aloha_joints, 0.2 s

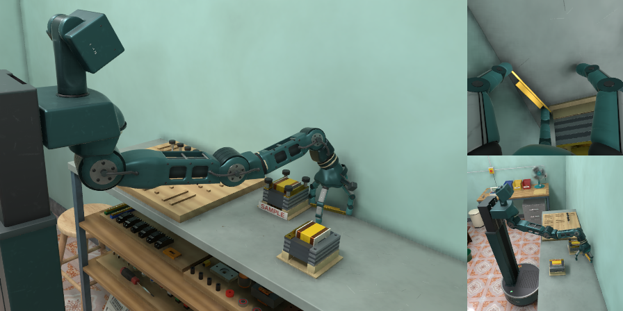R joints 15 75 34 -16 -72 -155, 715 -200 21, 1 0 -100, -77 64 -1, 118, tips 0 -69 153, 57 33 154, -58 33 153. Torso joints 465. Base. Camera -315 -943 665, 61 71 -36, 77 -64 5
[0.262, 1.316, 0.596, -0.283, -1.259, -2.710, 0.80, 0.000, -0.069, 0.153, 0.057, 0.033, 0.154, -0.058, 0.033, 0.153, 0.465, 0.000, 0.000, 0.000]

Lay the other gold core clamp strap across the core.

[0.277, 1.309, 0.623, -0.281, -1.272, -2.710, 0.73, 0.000, -0.066, 0.153, 0.053, 0.031, 0.154, -0.054, 0.031, 0.153, 0.465, 0.000, 0.000, 0.000]
